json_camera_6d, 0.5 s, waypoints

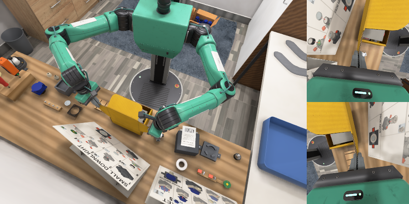R -285 13 858, 23 58 78, -46 77 -44, 2. L -13 129 806, -34 33 88, 38 -81 45, 2. Base. Camera 964, 5 -47 -88
{"right": {"position": [-0.285, 0.013, 0.858], "rotation": [0.854, 0.260, -0.451, -0.464, 0.771, -0.435], "gripper": 0.002}, "left": {"position": [-0.013, 0.129, 0.806], "rotation": [-0.857, -0.493, -0.150, 0.385, -0.806, 0.450], "gripper": 0.002}, "base": [0.000, 0.000, 0.000]}

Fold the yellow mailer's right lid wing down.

{"right": {"position": [-0.270, -0.002, 0.867], "rotation": [0.637, 0.497, -0.589, -0.754, 0.559, -0.344], "gripper": 0.000}, "left": {"position": [-0.008, 0.108, 0.820], "rotation": [-0.931, -0.189, -0.312, 0.023, -0.883, 0.469], "gripper": 0.000}, "base": [0.000, 0.000, 0.000]}
